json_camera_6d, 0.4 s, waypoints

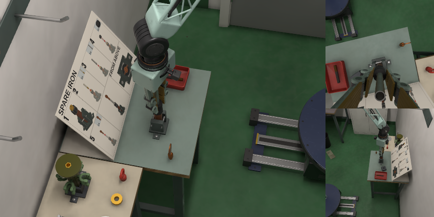R -19 -21 1774, 4 51 86, -55 73 -41, 34. Camera 1675, -4 -51 -86
{"arm": {"position": [-0.019, -0.021, 1.774], "rotation": [0.832, 0.459, -0.312, -0.554, 0.727, -0.407], "gripper": 0.034}}

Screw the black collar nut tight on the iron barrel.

{"arm": {"position": [-0.019, -0.021, 1.773], "rotation": [0.705, 0.595, -0.387, -0.708, 0.621, -0.336], "gripper": 0.024}}
